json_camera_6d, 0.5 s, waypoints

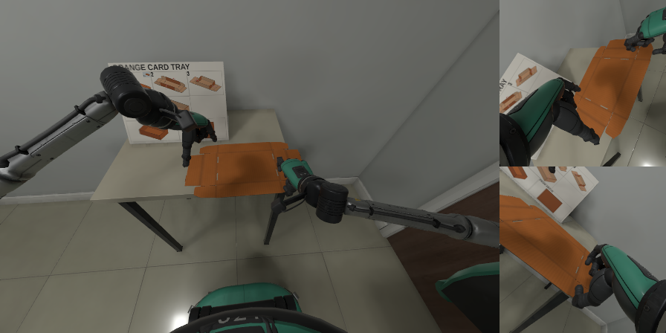R 105 41 545, -10 32 94, -24 -93 29, 30, tips 16 16 108, 16 77 108, 6 44 74, -10 40 67, -21 39 60. L -135 -47 464, -4 66 75, -51 63 -59, 72, tips 15 12 123, 15 -106 124, 6 -43 75, -10 -40 66, -21 -39 60. Camera 491, 1 -65 -76
{"right": {"position": [0.105, 0.041, 0.545], "rotation": [-0.966, 0.197, -0.166, -0.239, -0.925, 0.294], "gripper": 0.030, "thumb": [0.016, 0.016, 0.108], "index": [0.016, 0.077, 0.108], "middle": [0.006, 0.044, 0.074], "ring": [-0.010, 0.040, 0.067], "little": [-0.021, 0.039, 0.060]}, "left": {"position": [-0.135, -0.047, 0.464], "rotation": [0.861, 0.400, -0.313, -0.507, 0.631, -0.588], "gripper": 0.072, "thumb": [0.015, 0.012, 0.123], "index": [0.015, -0.106, 0.124], "middle": [0.006, -0.043, 0.075], "ring": [-0.010, -0.040, 0.066], "little": [-0.021, -0.039, 0.060]}}

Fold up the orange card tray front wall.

{"right": {"position": [0.090, 0.052, 0.550], "rotation": [-0.966, 0.198, -0.164, -0.239, -0.928, 0.286], "gripper": 0.028, "thumb": [0.016, 0.018, 0.106], "index": [0.016, 0.076, 0.108], "middle": [0.007, 0.044, 0.074], "ring": [-0.010, 0.041, 0.066], "little": [-0.021, 0.039, 0.060]}, "left": {"position": [-0.085, -0.042, 0.532], "rotation": [0.610, 0.617, -0.498, -0.791, 0.433, -0.432], "gripper": 0.072, "thumb": [0.015, 0.012, 0.123], "index": [0.016, -0.106, 0.124], "middle": [0.006, -0.043, 0.075], "ring": [-0.010, -0.040, 0.066], "little": [-0.021, -0.039, 0.059]}}
